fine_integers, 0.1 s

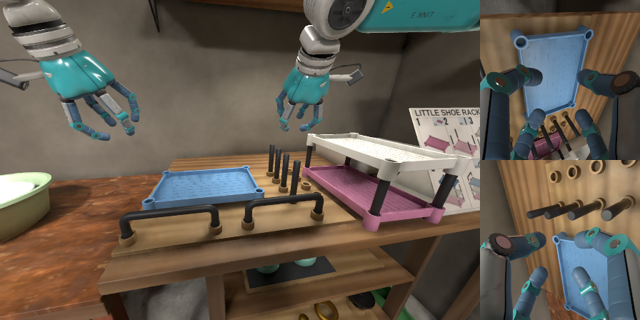R 490 -299 239, 57 -24 -79, -26 86 -45, 41, tips 0 -27 123, 28 0 123, 0 27 123, -27 0 123. L 559 77 237, 42 -26 -87, 76 62 19, 50, tips 0 31 123, 31 0 123, 0 -31 124, -32 0 123. Base. Head -21 20. Camera 163 -34 279, 88 -34 -34, -36 -93 0
49022,-29916,23879,-5186,24954,-5047,4137,0,-2733,12337,2763,0,12331,0,2744,12315,-2745,0,12324,55904,7722,23659,11853,23376,-569,4954,0,3146,12308,3150,0,12309,0,-3148,12354,-3211,0,12340,0,0,0,-3668,3427

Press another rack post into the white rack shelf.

49197,-29904,23790,-5189,24959,-5048,4179,0,-2742,12336,2736,0,12361,0,2754,12310,-2754,0,12319,56073,7737,23556,11854,23389,-577,4981,0,3114,12303,3203,0,12300,0,-3138,12359,-3221,0,12260,-1,18,-29,-3650,3431
